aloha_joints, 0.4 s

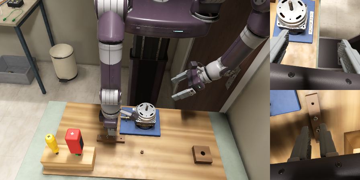R joints -2 54 49 60 1 17 92, 453 -176 96, 1 1 -100, 100 -2 1, 20. L joints 13 47 40 107 86 42 -19, 290 88 200, -6 -70 -71, -100 9 0, 94. Torso joints 972. Base. Camera 867 -122 800, -68 4 -73, -2 100 7
[0.229, 0.813, 0.694, 1.868, 1.496, 0.739, -0.332, 1.00, -0.029, 0.949, 0.847, 1.045, 0.023, 0.292, 1.598, 0.21, 0.972, 0.000, 0.000, 0.000]

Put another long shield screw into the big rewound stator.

[0.229, 0.813, 0.693, 1.868, 1.495, 0.739, -0.331, 1.00, -0.027, 0.997, 0.836, 1.010, 0.004, 0.283, 1.597, 0.21, 0.972, 0.000, 0.000, 0.000]
